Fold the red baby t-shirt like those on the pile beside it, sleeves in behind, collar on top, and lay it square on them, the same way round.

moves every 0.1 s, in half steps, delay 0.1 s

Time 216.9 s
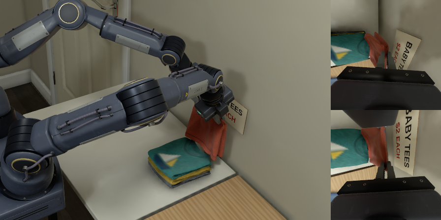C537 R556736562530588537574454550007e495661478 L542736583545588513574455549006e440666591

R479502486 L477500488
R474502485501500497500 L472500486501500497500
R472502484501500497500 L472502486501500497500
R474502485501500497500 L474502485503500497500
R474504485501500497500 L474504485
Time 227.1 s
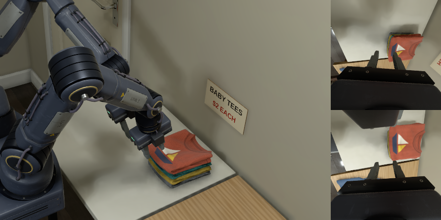C537 R506742529514596526580474554040e462636465 L492743550529596503581474553040e421643585

hold
hold
hold
hold
hold
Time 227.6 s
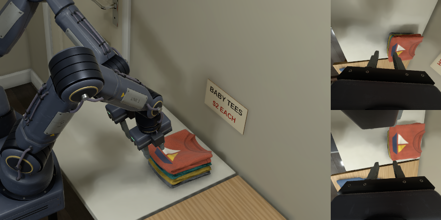C537 R506743529514596526580474554040e462636465 L492743550529596503581474553040e421643585

hold
hold
hold
hold
hold
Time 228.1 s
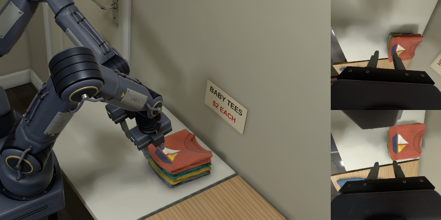C537 R506743529514596526580474554040e462636465 L492743550529596503581474553040e421643585

done
